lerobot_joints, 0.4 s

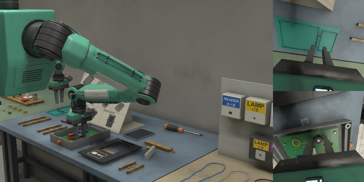R joints 58 23 -104 117 -129 83 11, 338 -25 30, 1 -1 -100, -100 1 -1, 30. L joints 63 63 -87 90 77 -69 -62, 561 456 68, 0 1 -100, -100 0 0, 23. Torso joints 784. Base. Camera -654 -1344 638, 70 68 -23, 70 -72 0
{"right_j1.pos": 58.1, "right_j2.pos": 22.7, "right_j3.pos": -103.8, "right_j4.pos": 117.3, "right_j5.pos": -129.1, "right_j6.pos": 82.7, "right_j7.pos": 11.5, "right_grip.pos": 28, "left_j1.pos": 63.1, "left_j2.pos": 63.4, "left_j3.pos": -87.1, "left_j4.pos": 89.8, "left_j5.pos": 77.0, "left_j6.pos": -69.3, "left_j7.pos": -61.7, "left_grip.pos": 21, "t1.pos": 783.8, "forward.pos": 0.0, "left.pos": 0.0, "turn_left.pos": 0.0}

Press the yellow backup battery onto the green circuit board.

{"right_j1.pos": 61.5, "right_j2.pos": 25.2, "right_j3.pos": -101.2, "right_j4.pos": 122.2, "right_j5.pos": -124.9, "right_j6.pos": 85.3, "right_j7.pos": 10.8, "right_grip.pos": 28, "left_j1.pos": 63.1, "left_j2.pos": 63.4, "left_j3.pos": -87.1, "left_j4.pos": 89.8, "left_j5.pos": 77.0, "left_j6.pos": -69.3, "left_j7.pos": -61.6, "left_grip.pos": 21, "t1.pos": 783.8, "forward.pos": 0.0, "left.pos": -0.1, "turn_left.pos": 0.0}
